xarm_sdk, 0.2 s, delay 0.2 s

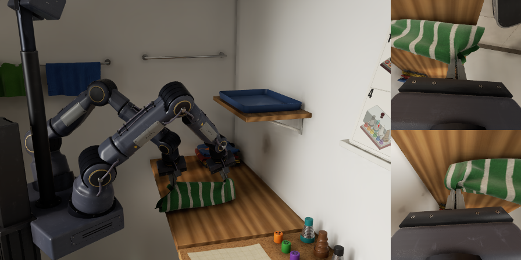R 607 -291 118, 49 19 -85, -79 51 -34, 1. L 421 -171 118, 33 30 -89, -83 54 -13, 2. Base. Camera -508 -1202 729, 69 67 -27, 69 -72 -1
right.set_servo_cartesian([606.7, -291.4, 118.4, -158.4, 23.8, -114.0])
right.set_gripper_position(11)
left.set_servo_cartesian([420.6, -170.7, 117.7, -172.0, 25.4, -119.7])
left.set_gripper_position(16)
base.move(0.0, 0.0, 0.0)

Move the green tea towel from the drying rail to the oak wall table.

right.set_servo_cartesian([589.8, -318.1, 92.8, -160.2, 27.2, -113.9])
right.set_gripper_position(0)
left.set_servo_cartesian([403.9, -196.8, 91.6, -173.0, 28.5, -119.5])
left.set_gripper_position(0)
